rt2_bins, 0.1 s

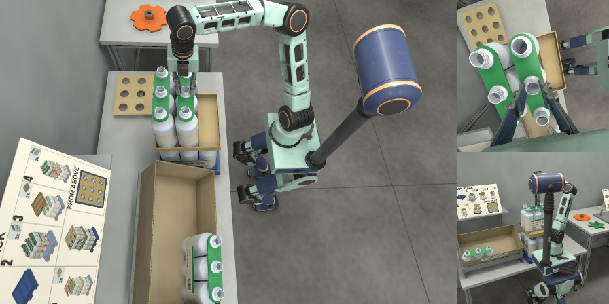R 458 -63 1129, 1 0 -100, -100 1 -1, 31. Base. Camera 411 549 1941, -10 -40 -91, -99 6 9

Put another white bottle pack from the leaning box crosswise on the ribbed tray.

0 128 128 128 128 128 128 154 128 128 128
